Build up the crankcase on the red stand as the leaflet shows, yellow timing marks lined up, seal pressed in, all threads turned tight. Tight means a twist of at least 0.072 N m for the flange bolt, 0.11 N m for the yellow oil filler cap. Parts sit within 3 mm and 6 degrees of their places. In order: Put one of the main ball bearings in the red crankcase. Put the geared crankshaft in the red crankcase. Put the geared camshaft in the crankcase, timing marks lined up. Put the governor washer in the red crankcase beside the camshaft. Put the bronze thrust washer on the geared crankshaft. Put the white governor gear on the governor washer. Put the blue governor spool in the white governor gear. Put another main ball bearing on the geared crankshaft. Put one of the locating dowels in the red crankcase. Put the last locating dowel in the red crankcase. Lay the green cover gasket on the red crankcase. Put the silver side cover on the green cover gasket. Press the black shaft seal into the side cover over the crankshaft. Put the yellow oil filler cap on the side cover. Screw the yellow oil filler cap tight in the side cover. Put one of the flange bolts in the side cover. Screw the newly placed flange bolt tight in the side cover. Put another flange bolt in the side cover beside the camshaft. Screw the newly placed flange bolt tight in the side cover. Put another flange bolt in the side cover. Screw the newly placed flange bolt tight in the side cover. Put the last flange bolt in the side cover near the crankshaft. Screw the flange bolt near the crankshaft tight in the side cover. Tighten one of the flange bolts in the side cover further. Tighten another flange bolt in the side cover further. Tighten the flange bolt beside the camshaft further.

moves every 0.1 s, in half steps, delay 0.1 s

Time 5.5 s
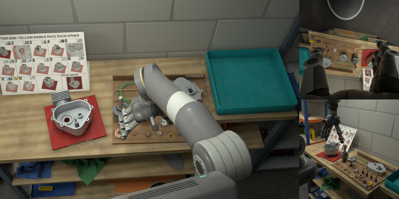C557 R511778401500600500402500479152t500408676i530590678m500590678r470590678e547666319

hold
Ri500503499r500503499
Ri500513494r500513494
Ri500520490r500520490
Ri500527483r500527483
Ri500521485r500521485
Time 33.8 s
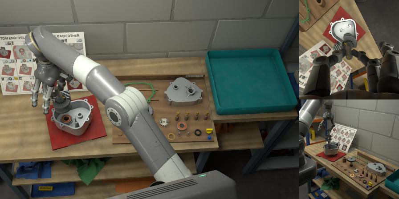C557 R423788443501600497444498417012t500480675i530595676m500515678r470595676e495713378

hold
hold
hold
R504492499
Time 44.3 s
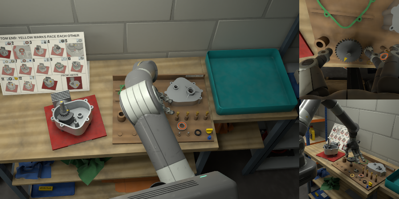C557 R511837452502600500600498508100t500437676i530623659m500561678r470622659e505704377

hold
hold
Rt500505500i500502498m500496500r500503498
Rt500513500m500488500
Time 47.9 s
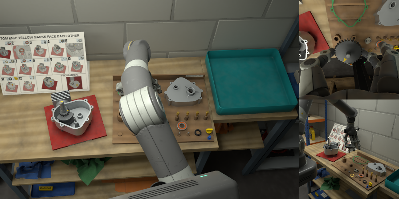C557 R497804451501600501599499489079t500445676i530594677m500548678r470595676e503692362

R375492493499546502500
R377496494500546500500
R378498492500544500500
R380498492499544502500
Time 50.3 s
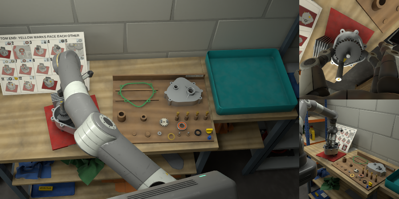C557 R438822447500600499565499424079t500445676i530594677m500548678r470595676e474723361

R501514498
R501510498
R500512500
R500512500
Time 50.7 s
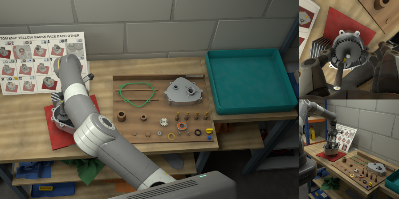C557 R438826447500600500565499424079t500445676i530594677m500548678r470595676e474724361

R501506498
hold
hold
R500500500t500520498m500470494
Rt500507500m500489499
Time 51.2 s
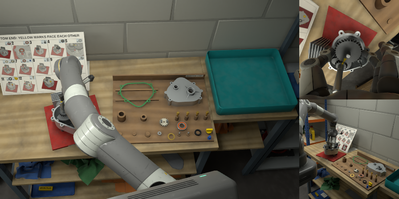C557 R438827447500600500565500424079t500445676i530594677m500548678r470595676e473725361

Rt500499500m500501500
Rt500498500m500502500
R500498500
R501486498
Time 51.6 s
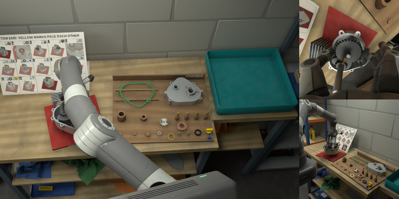C557 R438827447500600500565500424085t500443676i530594677m500551678r470595676e473725361

R501470498t500487500i500528482m500498500r500529481
R502460501t500491501m500493500r500528483
R502460501t500498501i500515491m500494500r500514491
R502476501t500507500i500494504m500490499r500493505
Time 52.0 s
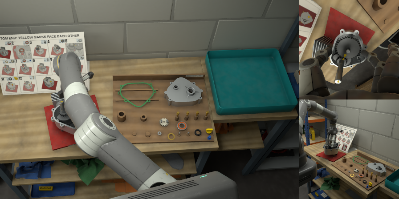C557 R438819447500600500565500424088t500434677i530619661m500546678r470619662e475721360

Rt500499499i500505495m500513500r500505495
R500500500t500501498r500509493
Rt500504499i500510492m500511500
Rt500503500m500505500
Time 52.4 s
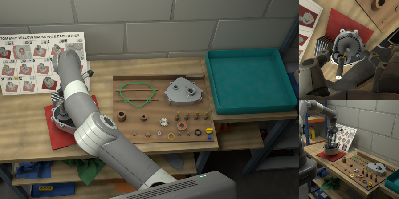C557 R438819447500600500565500424095t500438676i530623658m500556678r470624657e475721360

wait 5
Rt500495501m500505501
Rt500486503m500515502
Rt500477502m500525501
Rt500474499m500525499
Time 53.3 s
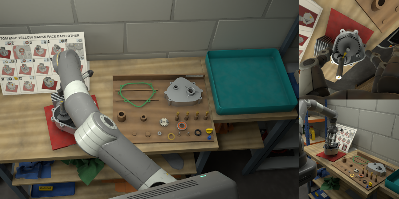C557 R438819447500600500565500424116t500430678i530625657m500569680r470625657e475721360

Rt500484498m500516498
Rt500491498
Rt500495498
hold
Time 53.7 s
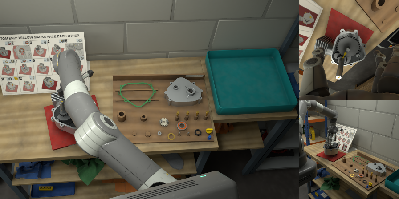C557 R438819447500600500565500424152t500410677i530625657m500590678r470625657e475721360

R502500501t500502499m500496499e496504499
R515502498500498500500t500511500m500488500e497498495
R531502494t500511500
R537502493500498500500t500510499m500489499
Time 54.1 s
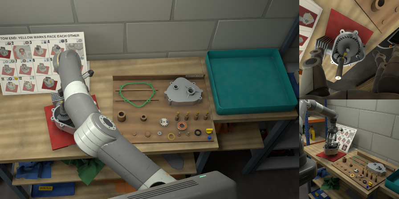C557 R440819447500600500566499424142t500415677i530625657m500581679r470625657e475719359

R537502493t500508499m500490499
R535504493498496499500t500507500m500489500
R535502493t500507500m500488500
R537502493500498500500t500507500m500487500
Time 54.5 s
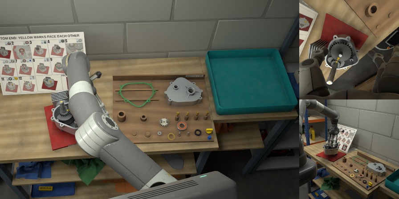C557 R448820445500600499567499426119t500425676i530625657m500568678r470625657e477715358

R537504493t500507500m500488500
R535504493501498498500t500508499m500488500
R537504493t500508499m500488498
R537502493500498500500t500509500m500488494
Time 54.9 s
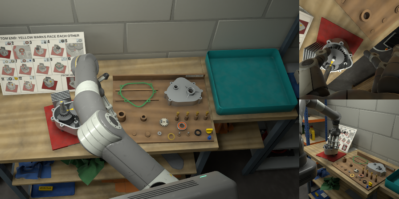C557 R456821444500600500568499427095t500434676i530625657m500552678r470625657e479711357

R536502495500496500500t500509500m500488488
R537504493t500510500m500487485
R535504493500498500500t500510500m500489489
R535502493500498500500t500510498m500490494
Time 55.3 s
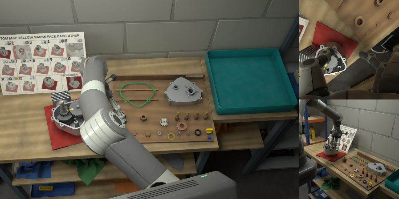C557 R464821443500600500570500428067t500444676i530625657m500534663r470625657e481707356

R537502493t500512491m500491498
R536502495498498499500t500512487m500494500
R537504493t500512485m500495500
R537504493501498498500t500511489m500496500
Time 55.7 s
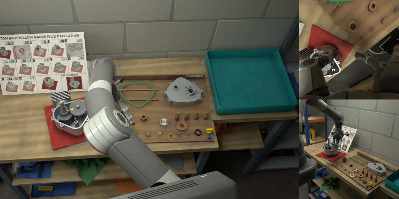C557 R472822441500600499571499430042t500460666i530625657m500525660r470625657e484704356

R537502493t500508495
R535502493500498500500t500506499
R536504495500496500500t500505500
R536504495t500506500
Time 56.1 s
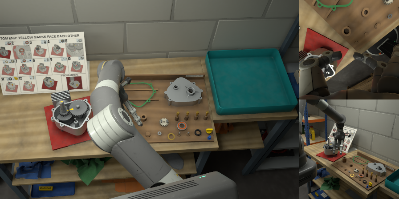C557 R480823440500600500572500431029t500470658i530625657m500522660r470625657e487702356

R537504493500498500500t500503500i500499501m500498499
R535504493t500505499i500495505m500493497r500497503
R537504493500498500500t500501500i500500501m500499500r500499500
R537502493t500503499i500497502m500497499r500498501
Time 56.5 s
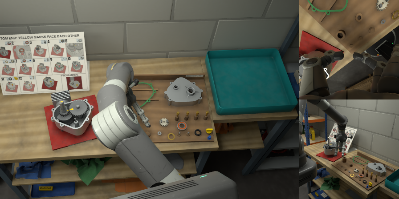C557 R488824439500600500574500432020t500475657i530623659m500518658r470623658e490699357

R537502493500498500500t500501501i500502498m500504502r500502498
R537502493498498499500i500504497
R535502493498496499500i500503497
R535504493i500503497
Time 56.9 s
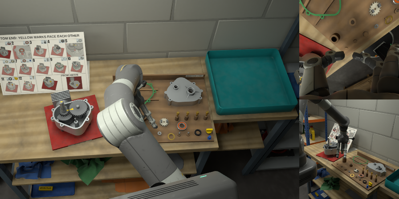C557 R497824437500600499575500434022t500476658i530623659m500521660r470624657e493697358

R537504493501498498500m500501500
R537504493501498498500
R536502495500498500500
R536502495500498500500
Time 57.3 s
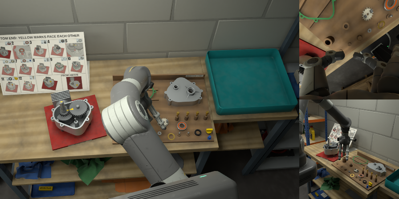C557 R505825436500600499576499435023t500476658i530624657m500522660r470625657e496695359

R537504493500498500500
R535504493500498500500
R535504493500498500500
R535506495500498500500
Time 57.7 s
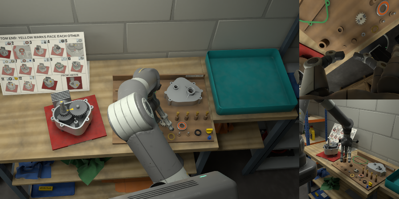C557 R513826435500600500577500436023t500476658i530624657m500522660r470625657e500693361

R535508495500498500500
R535512495
R533514494500498500500
R533518494
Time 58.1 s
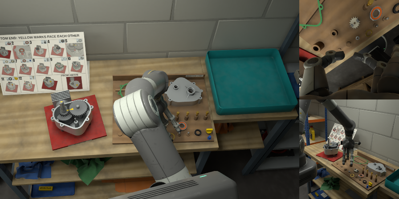C557 R520828434500600500578500438023t500476658i530624657m500522660r470625657e503693363

R529522493500498500500
R524526494
R519530497501498498500
R518532496
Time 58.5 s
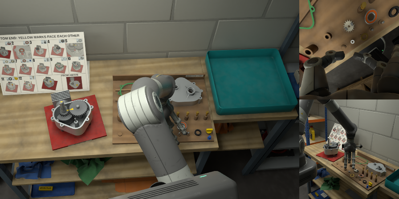C557 R526834432500600500579500439023t500476658i530624657m500522660r470625657e505695367

R513534497
R509534498
R507536498
R504534499
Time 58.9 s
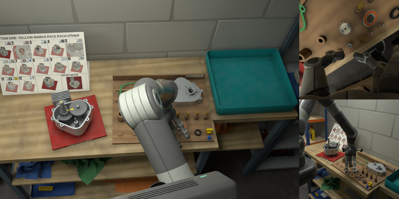C557 R529841432501600499579499439023t500476658i530624657m500522660r470625657e505699372

R500532500
R500528500
R500522500
R501514498
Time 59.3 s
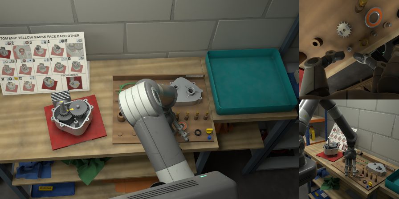C557 R529848432501600499579499439023t500476658i530624657m500522660r470625657e505702376

hold
hold
hold
hold
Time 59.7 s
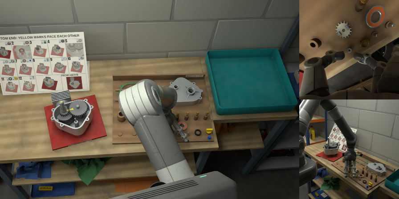C557 R529849432501600500579499439023t500476658i530624657m500522660r470625657e505703376

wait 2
R502512501499500502500
R504524501
R503526503
R500520500
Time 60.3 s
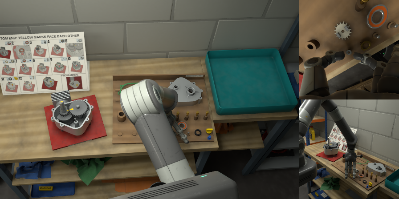C557 R530853432500600499579500439023t500476658i530624657m500522660r470625657e505705379

R500510500502500501500
R500504500
hold
hold
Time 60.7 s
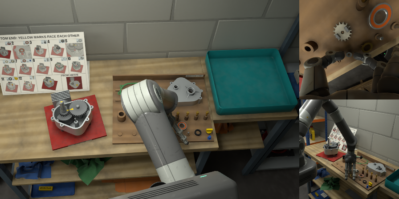C557 R530855432500600500579500439023t500476658i530624657m500522660r470625657e506706380

Rt500505500m500496500
Rt500506500m500495500
Rm500495500
Rt500504500m500495500
Rt500503500m500495500
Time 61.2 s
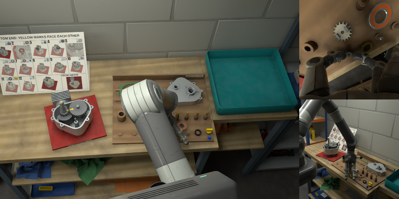C557 R530855432500600500579500439013t500481658i530624657m500517660r470625657e506706379

Rt500504500m500495500
Rt500500499m500499499
Rt500501497i500497502m500496497r500497503
Rt500502497i500493506m500495497r500493506
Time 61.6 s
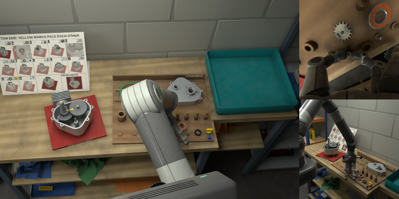C557 R530855432500600500579500439009t500482659i530624657m500514660r470624657e506706379

Rt500503498i500492506m500495498r500493506
Ri500492506r500492506
Ri500492506r500492506
R500498500i500492505r500492506
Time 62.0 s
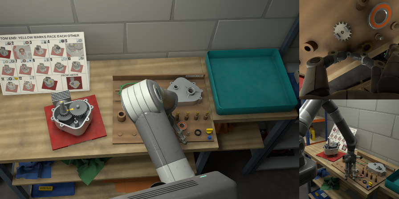C557 R530855432500600500579500439009t500482658i530615664m500514660r470616664e506706379

R500492500i500492505r500492505
R500486500i500492505r500494504
R500480500i500494504r500495503
R500478500i500494504r500495503
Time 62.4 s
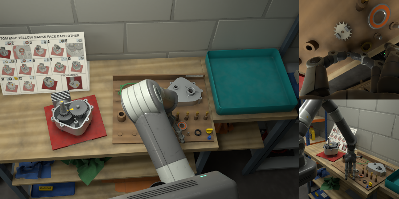C557 R530853432499600500579501439009t500482658i530605671m500514660r470607670e506704378

hold
R500496500
hold
hold
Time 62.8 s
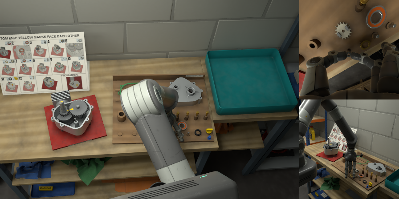C557 R530850432500600500579500439009t500482658i530600674m500514660r470603673e506703377

R500478500
R500452500
R501428498
R498414499500498500500
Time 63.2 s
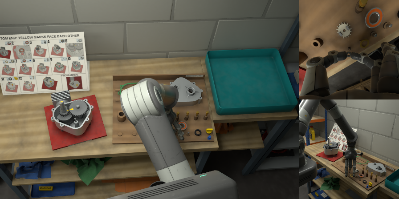C557 R530843432499600500579501439009t500482658i530600674m500514660r470603673e506697371

R485400502498496499500
R466396501498492499500
R434416501501486498500
R402446500501480498500
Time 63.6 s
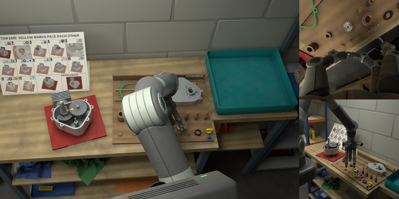C557 R524822432499600501582501443009t500482658i530600674m500514660r470603673e507687357

R384476501499474498500
R377494502499472498500
R377500502501472498500
R378500500502474499500t500503499m500494497r500499500
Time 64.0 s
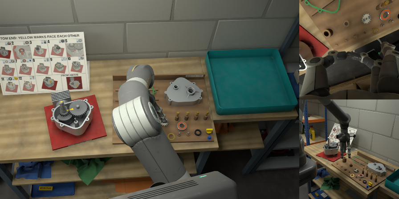C557 R499817432501600501592499460009t500482658i530600674m500514660r470603673e499689352

R378500500502474499500
R378500500500474500500r500498501
R378500500500472500500
R380500500502472501500
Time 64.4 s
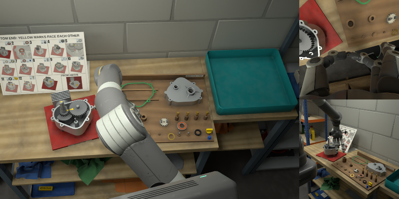C557 R472816432502600502598498479009t500481658i530600674m500514660r470601673e489695350

R380500500502474501500
R386502500502476501500
R401504500502478501500
R419508499501482502500
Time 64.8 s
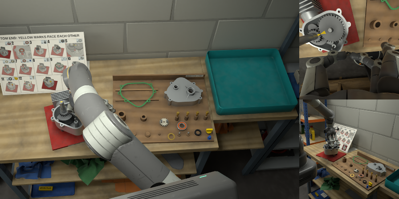C557 R446817432503600503600497499009t500481658i530600674m500514660r470600674e481704350

R454518502501490502500
R485528502
R499520502501500502500
hold
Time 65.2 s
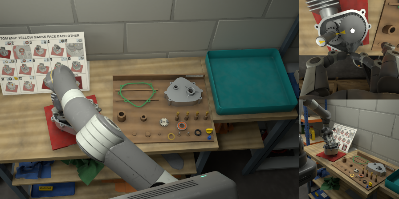C557 R437821432503600504600497505009t500481659i530600674m500514660r470600674e478708352

hold
hold
hold
hold
hold
